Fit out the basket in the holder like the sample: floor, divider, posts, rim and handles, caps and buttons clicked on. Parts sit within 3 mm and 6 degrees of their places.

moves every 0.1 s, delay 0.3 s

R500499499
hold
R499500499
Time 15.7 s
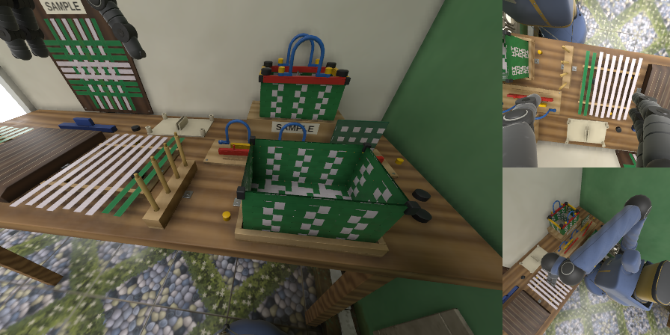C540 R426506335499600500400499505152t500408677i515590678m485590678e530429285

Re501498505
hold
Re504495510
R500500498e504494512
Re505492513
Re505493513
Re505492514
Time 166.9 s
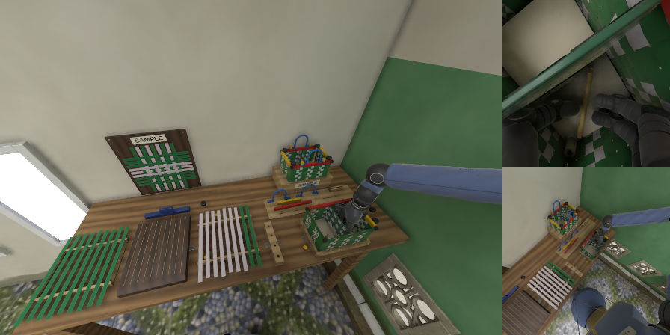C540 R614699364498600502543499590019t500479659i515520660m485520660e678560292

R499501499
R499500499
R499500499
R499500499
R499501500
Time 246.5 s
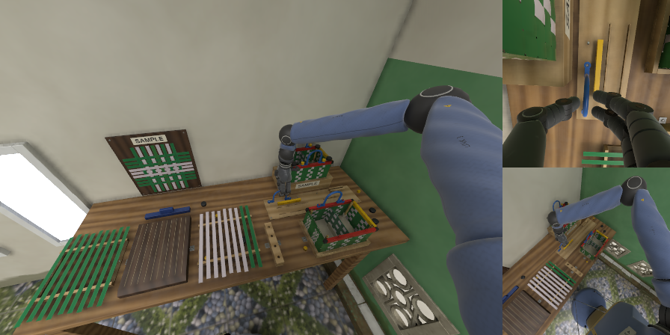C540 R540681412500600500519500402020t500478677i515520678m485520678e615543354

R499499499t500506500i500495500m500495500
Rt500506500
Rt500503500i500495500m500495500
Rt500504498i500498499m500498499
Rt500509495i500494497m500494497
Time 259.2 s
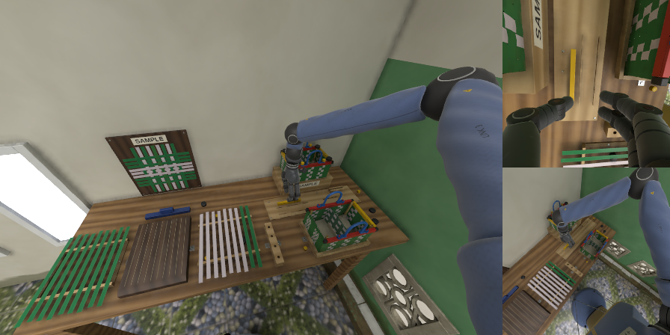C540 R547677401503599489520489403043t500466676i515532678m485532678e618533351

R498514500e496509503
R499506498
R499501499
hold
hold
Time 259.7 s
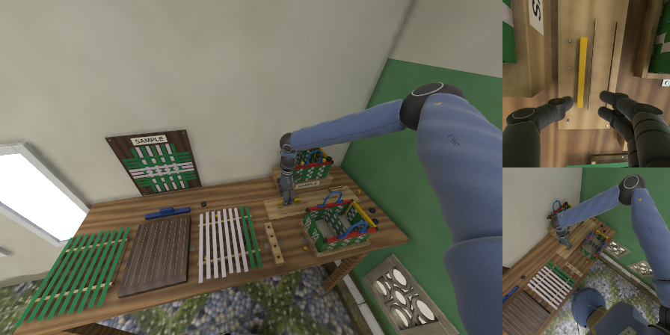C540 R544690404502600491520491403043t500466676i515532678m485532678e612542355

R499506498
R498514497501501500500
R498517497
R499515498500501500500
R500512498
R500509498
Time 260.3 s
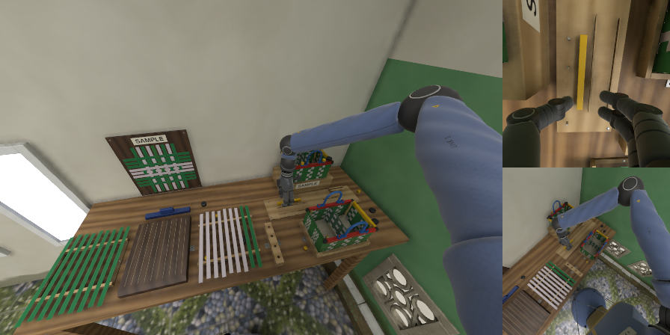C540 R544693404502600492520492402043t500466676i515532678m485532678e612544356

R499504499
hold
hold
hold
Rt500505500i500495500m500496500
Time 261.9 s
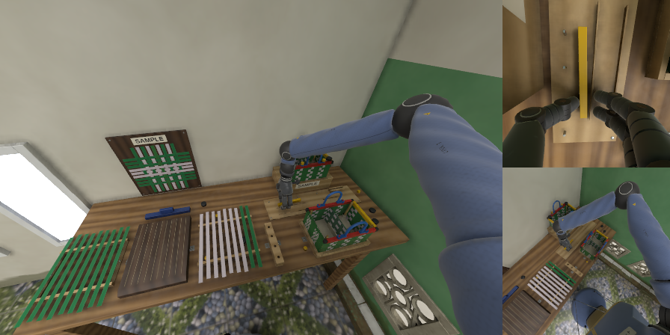C540 R544699403502600492519491402022t500477676i515522678m485523678e611549356

Rt500504500i500496500m500496500
Rt500504500i500496500m500496500
Rt500499500i500496500m500499500
Rt500499500i500499500m500501500
Rt500507497i500495498m500495498
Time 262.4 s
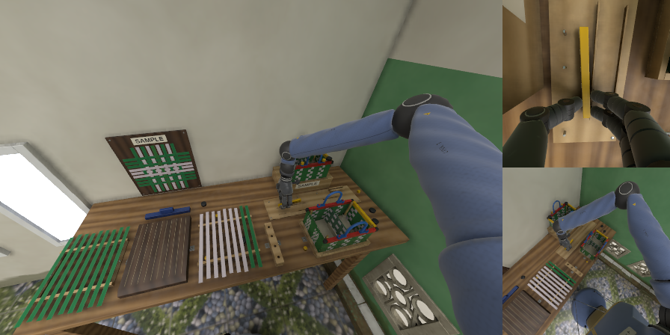C540 R544699403502600492519491402011t500483677i515516678m485517678e611549356

Rt500515494i500491496m500489496
Rt500520491i500486494m500485494
Rt500518492i500486494
hold
hold
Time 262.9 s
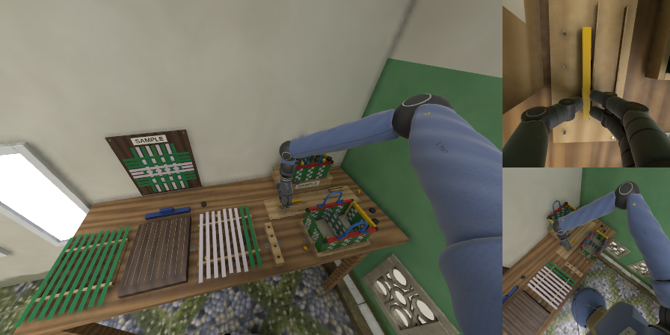C540 R544699403502600492519491402008t500484676i515514678m485516677e611549356

R499496499
R499491499
R499487499
R499485500
R499487500
R499492500
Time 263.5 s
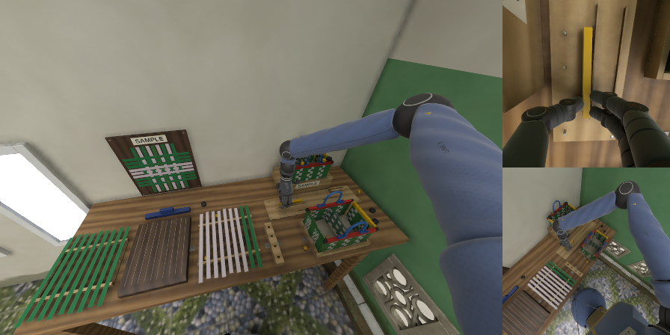C540 R544698403502600492519491402007t500485676i515514678m485516677e612548356

hold
hold
hold
R500488499500505499500
R500476498500511499500
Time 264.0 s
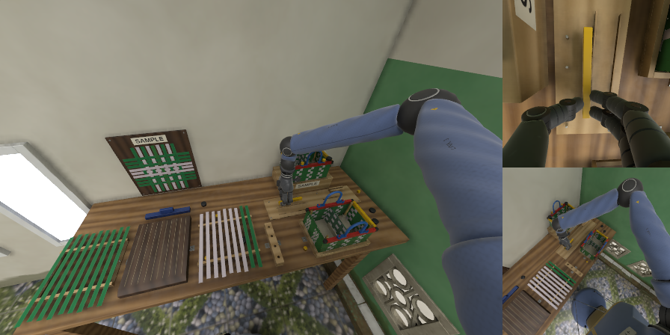C540 R544693403502600492519492402007t500485676i515514678m485516677e612545355

R500467498501515500500e509485494
R501465496501517499500
R501464496501519499500
R502466495500519499500
R504468494500519499500
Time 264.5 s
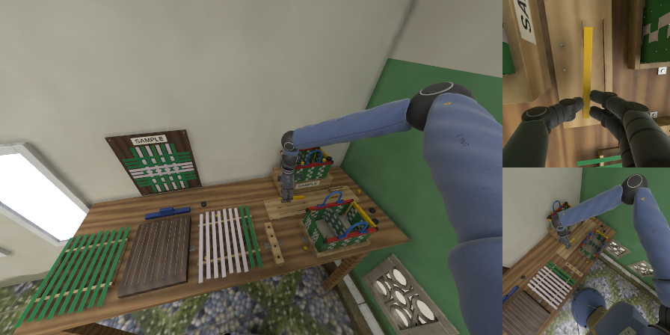C540 R544682403501600493500493400007t500485676i515514678m485516677e616539353

R504470492500518499500
R505471490500519499500
R506472487500519499500e517490488
R508475485500519500500e519490486
R509478483500518499500e520494486
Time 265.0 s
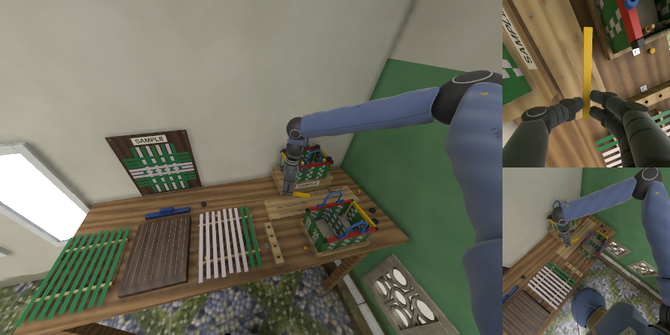C540 R546667400500600493469494405007t500485676i515514678m485516677e623534348

R511481481500518499500e521497485
R512484479500518499500e522498484
R513487478500519499500e523499483
R514490476500519499500e522501483
R514495474500518499500
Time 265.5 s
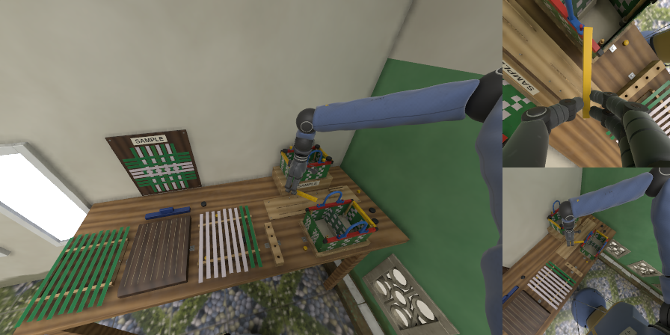C540 R551656392498600495439495421007t500485676i515514678m485516677e633529341

R515498474500518499500
R515501473500519500500
R515503472500519500500
R516506472500518499500
R516508473500518499500e519509482
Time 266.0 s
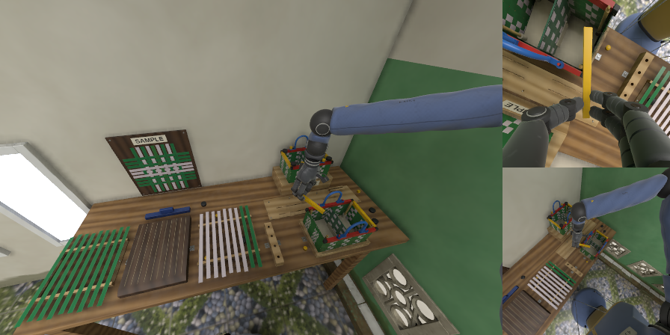C540 R559653380498600497416496446007t500485676i515514678m485516677e645530331

R513514477500517499500e518509484
R509518482500515499500
R505519489499510499500
R501515495500506500500
R499508498
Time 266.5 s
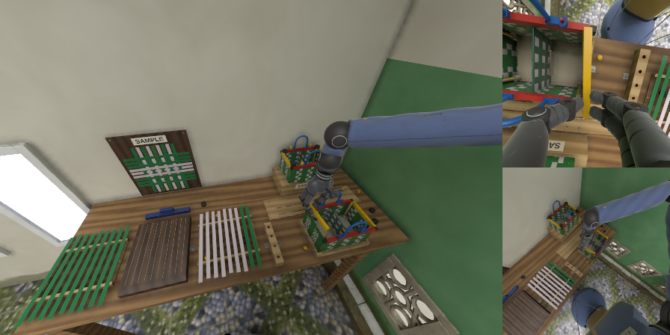C540 R567659367498600498403497476007t500485676i515514678m485516677e656534322

hold
R499498499
hold
R499499499
R498501499t500516493i500485494
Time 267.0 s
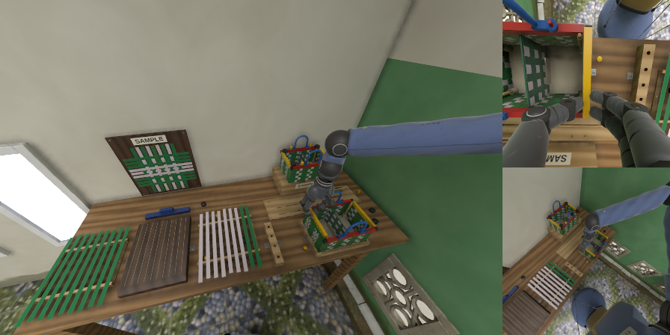C540 R568665365498600498401497484007t500485676i515514678m485516677e657538321

R498502499501500499500
R498502499
R498502498
R498501498
R499501499
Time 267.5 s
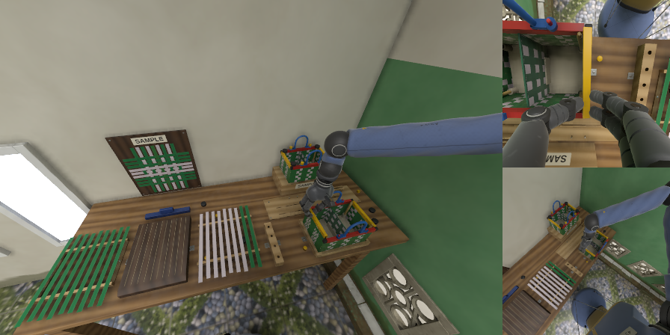C540 R568666365498600499401498483007t500485676i515514678m485516677e657539321

R499501500
R499501501
R498501501
R498502500
R499503499
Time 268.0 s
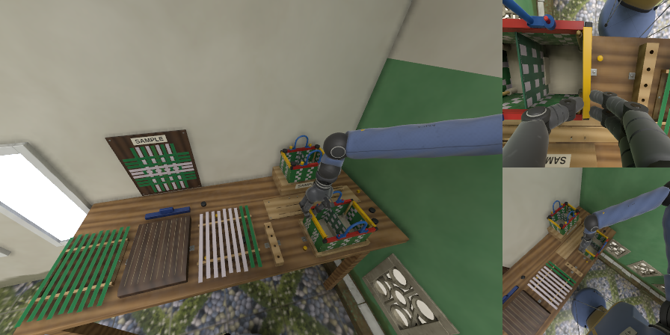C540 R568667365498600499401498484007t500485676i515514677m485516677e657540322

R500503499
R500503499
R499503499
R499503498
R499503498
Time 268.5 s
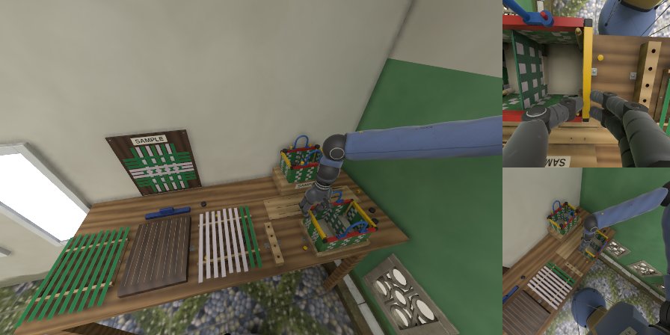C540 R568669365498600499401498484007t500485676i515514678m485515677e657541322

hold
hold
hold
hold
hold
hold
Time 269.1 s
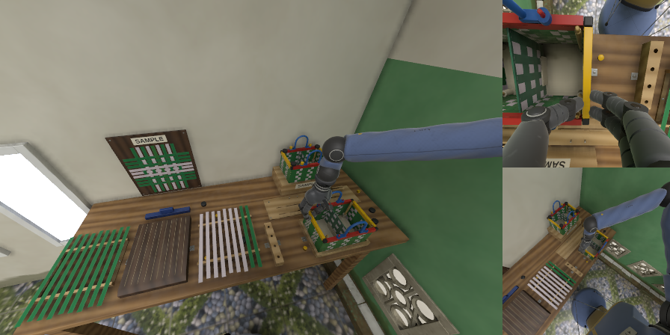C540 R568671365498600499401498484007t500485676i515514678m485515677e657542322

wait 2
Rt500510496i500491496m500492497
Rt500502500i500498500m500498500
Rt500499500i500501500m500501500
Rt500498500i500503500m500503500
Rt500497500i500504500m500504500
Rt500494500i500507500m500507500
Rt500488500i500511500m500511500
Ri500510500m500508500
hold
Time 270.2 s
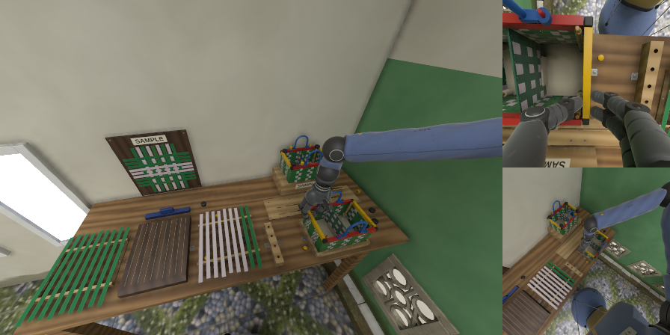C540 R568671365498600499401498484013t500482676i515517678m485518677e657542322

hold
hold
Rm500501500
R499494499
R500484499
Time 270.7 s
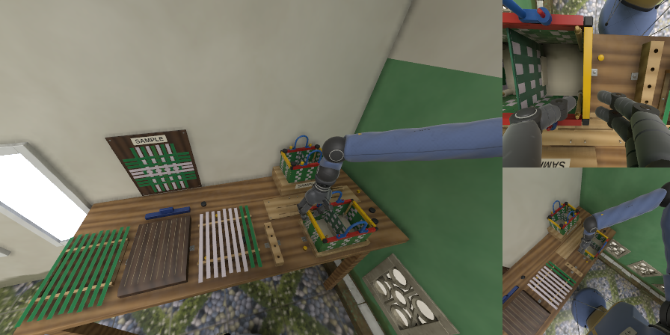C540 R568671365498600499401498484035t500470676i515528678m485528678e657542322

R505476500
R517474501
R531479502
R544486504e525496467
R551493505e527500464
R554496505e525503464
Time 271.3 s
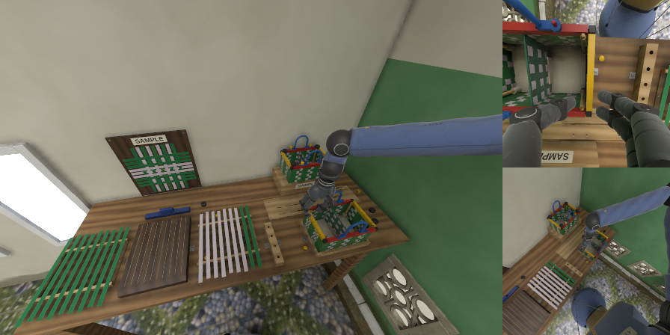C540 R573662365498600499401498483036t500470676i515529678m485528678e662538315

R554496505500501499500e523504465
R554496505500504499500e521505466
R553497505500507499500e519506468
R553497505501510499500e516506470
R553498505501511499500e515507471
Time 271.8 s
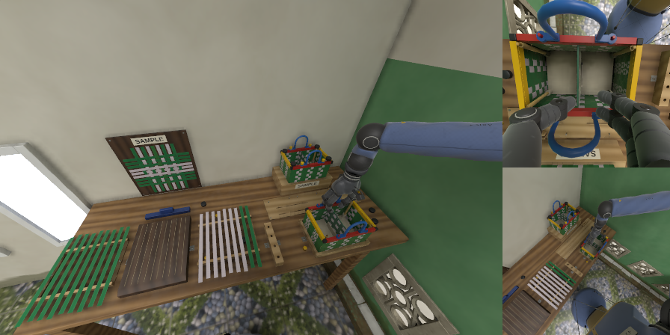C540 R597659368498600499401498484036t500470676i515529678m485528678e672538300

R554500505500512499500e512508476
R553503505500513498500e511508478
R552507504500514498500e509508481
R552511504500514498500e507508485
R550516505501514499500e505510489
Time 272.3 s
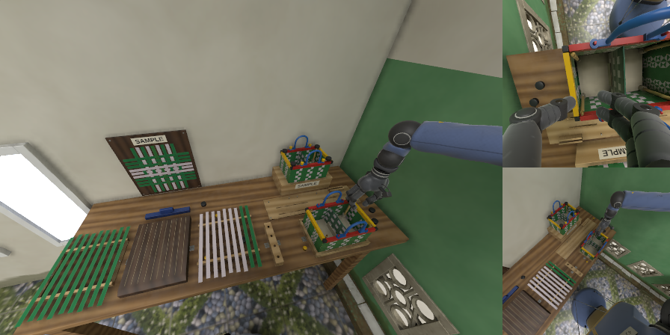C540 R626659371498600499400498501036t500470676i515529678m485528678e681541284

R546523504501513499500e503512494
R540530503501513499500e501513499
R533535503501512498500
R525540502501511498500
R517540501501510499500
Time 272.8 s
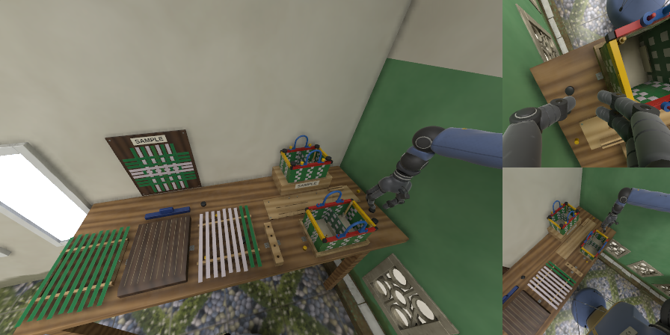C540 R655668374498600499404499528036t500470676i515529678m485528678e684546277

R509536500501509499500
R503529500501506499500e497510510
R500521500501504499500e495507511
R500514499
R499506498501501500500
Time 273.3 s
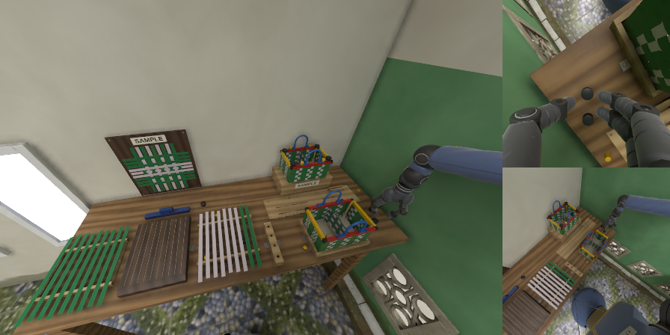C540 R666688374500600499411500545036t500470676i515529678m485528678e683553280

R499500499
R499498499
hold
R498499499
R498501500
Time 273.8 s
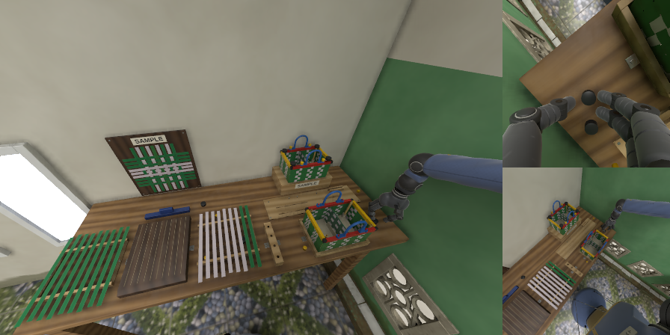C540 R666694374500600500412500548036t500470676i515529678m485528678e682554281

R498502501
R499502502
R499502502
R498503501
R498504500
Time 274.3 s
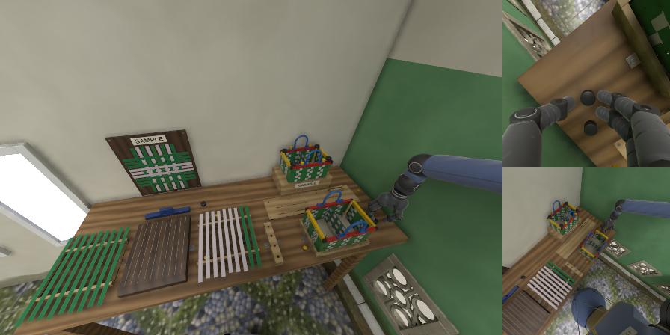C540 R666696375500600500412500548036t500470676i515529678m485528678e682555282

R499504499
R499504499
R499504498
R499504499
R500504499
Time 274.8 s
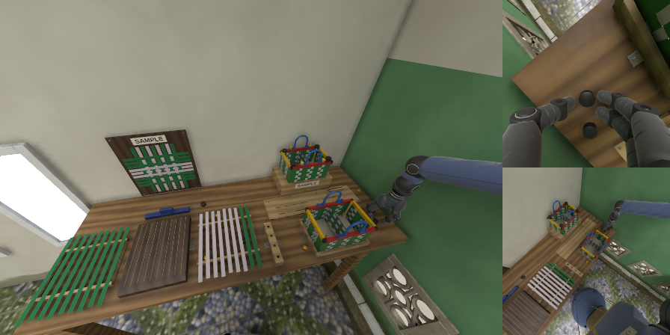C540 R666698376500600500412500548036t500470676i515529678m485528678e682556283

R499503499
R499502499
R499501499
R499501499
R499501499
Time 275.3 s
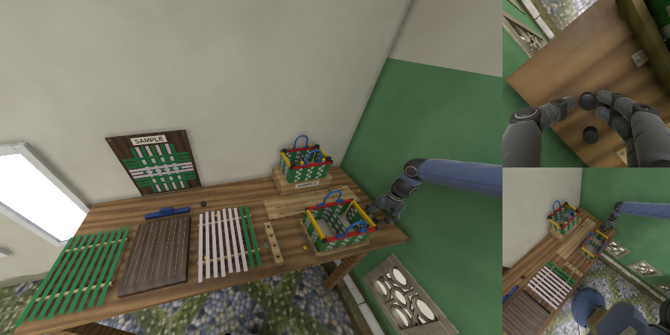C540 R666701376500600500412500548036t500470676i515529678m485528678e681557284

R499501499
R499498499
Rt500500501m500500501
hold
hold
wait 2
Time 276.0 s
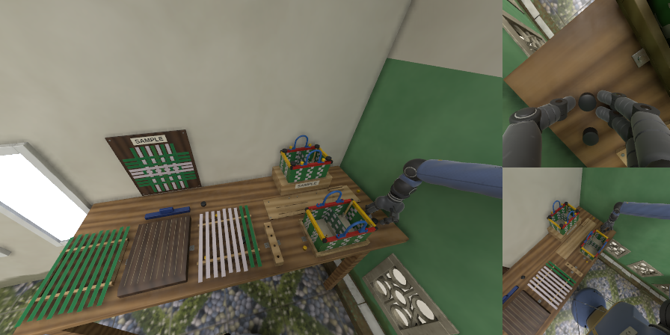C540 R666702376500600500412500548035t500470677i515528678m485528678e681557285

Rt500506500i500496501m500494500
hold
Ri500495500
Rt500506500i500494500m500494500
Rt500506500i500494500m500494500
Rt500501500i500494500m500499500
Rt500505498i500497499m500497499
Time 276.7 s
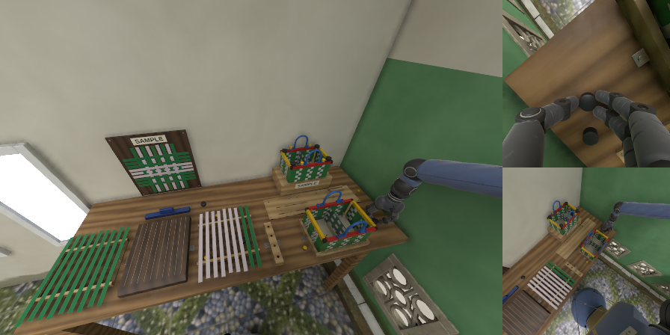C540 R666702376500600500412500548026t500475677i515525678m485523678e681557285

Rt500509496i500494497m500494497
Rt500514494i500492496m500490496
Rt500513495
Ri500491497m500490497
hold
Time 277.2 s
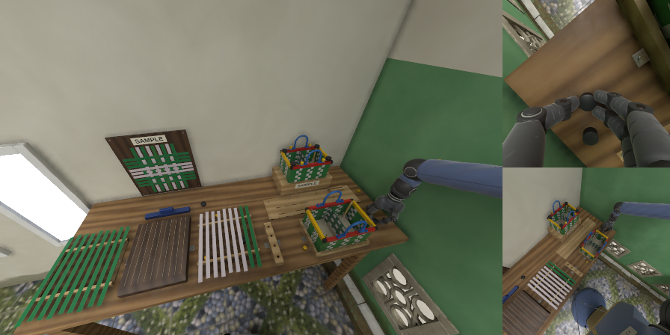C540 R666702376500600500412500548022t500477677i515522678m485521678e681557285

R499496499
R499492499
R499488499
R499485499
R499485499
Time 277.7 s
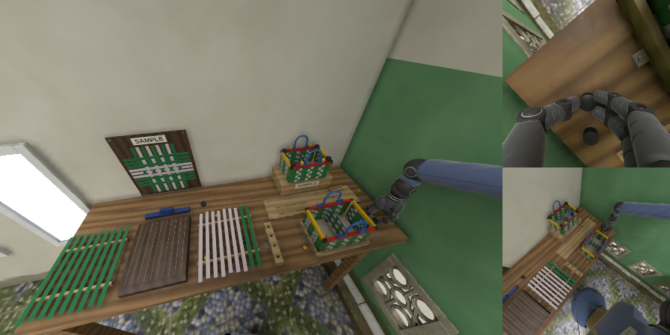C540 R666701376500600500412500548021t500478676i515522678m485521678e681557284

hold
hold
hold
R494487500500495500500
R488475501500490499500
